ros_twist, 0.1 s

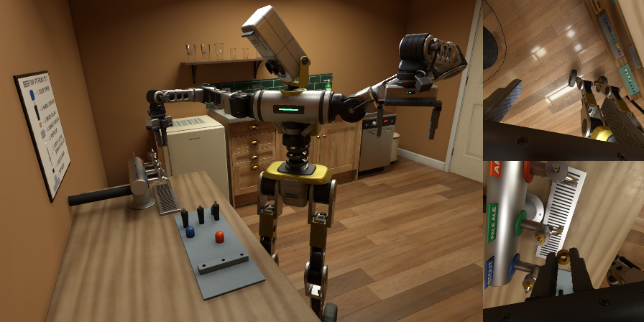R 161 -571 271, 1 1 -100, -97 25 0, 18. L 330 374 423, 0 0 -100, 0 -100 0, 110. Base. Camera 1198 307 641, -85 -40 -34, -41 91 -5

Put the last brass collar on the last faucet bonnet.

right_twist: {linear: {x: -0.099, y: -0.236, z: 0.032}, angular: {x: 0.01, y: 0.00, z: 0.52}}
right_gripper: {position: 0.000}
left_twist: {linear: {x: 0.000, y: 0.000, z: 0.000}, angular: {x: 0.00, y: 0.00, z: 0.00}}
left_gripper: {position: 0.110}
cmd_vel: {linear: {x: 0.000, y: 0.000}, angular: {z: 0.00}}
